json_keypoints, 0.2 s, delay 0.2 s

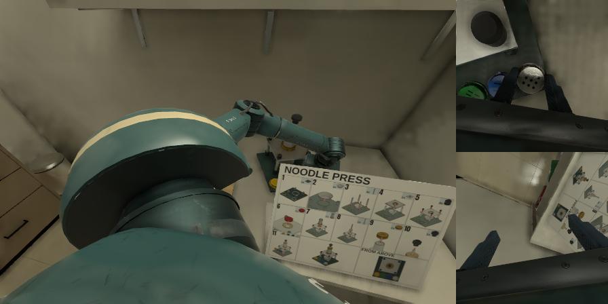R 407 -90 360, 0 0 -100, 0 100 0, 110. L 578 356 52, 25 23 -94, 70 -72 1, 42. Base. Head 66 42. Camera 63 77 589, 30 69 -66, 92 -40 0
{"right": {"points": [407.1, -90.5, 479.5, 407.1, -155.5, 359.5, 407.3, -25.5, 359.5]}, "left": {"points": [547.8, 329.1, 164.9, 599.3, 334.2, 52.3, 555.9, 378.7, 51.6]}, "base": [0.0, 0.0, 0.000], "head": [1.159, 0.726]}

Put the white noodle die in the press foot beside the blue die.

{"right": {"points": [406.9, -90.6, 479.8, 406.9, -155.5, 359.8, 407.1, -25.5, 359.8]}, "left": {"points": [549.3, 328.6, 157.8, 597.3, 337.3, 45.1, 560.9, 374.7, 44.6]}, "base": [0.1, -0.1, 0.000]}
